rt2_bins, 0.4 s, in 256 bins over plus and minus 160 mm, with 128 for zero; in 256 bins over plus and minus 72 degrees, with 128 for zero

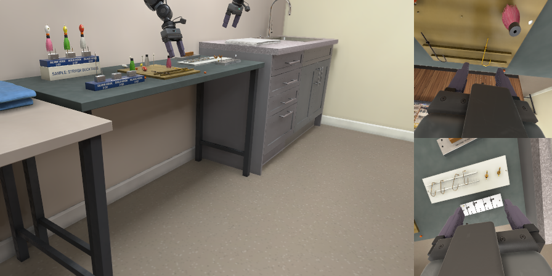R 256 -450 1043, 34 0 -94, 0 -100 0, 94. L 209 76 911, -42 3 -91, -6 -100 0, 62. Base. Camera -908 1319 1099, 56 -75 -35, -80 -60 3

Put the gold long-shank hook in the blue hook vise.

0 128 128 128 128 128 128 0 117 128 104 128 128 128 194 128 128 128
